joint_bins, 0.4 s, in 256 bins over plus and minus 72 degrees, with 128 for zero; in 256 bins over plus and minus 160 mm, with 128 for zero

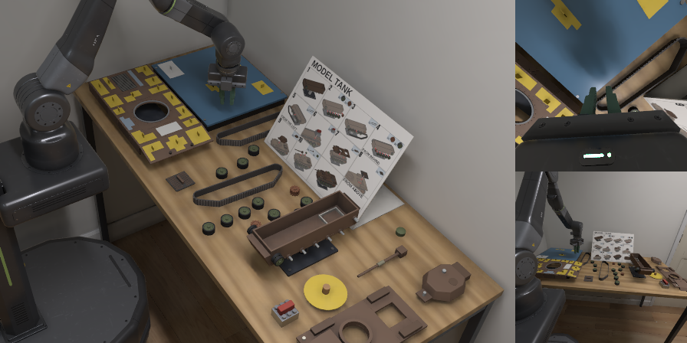R joints 4 43 83 8 50 -61, 584 -79 903, 7 10 -99, 79 -62 0, 17. Torso joints 462. Base. Camera -302 -1422 2102, 44 58 -68, 82 -56 5

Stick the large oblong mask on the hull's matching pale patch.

118 145 95 118 146 192 39 128 128 128 128
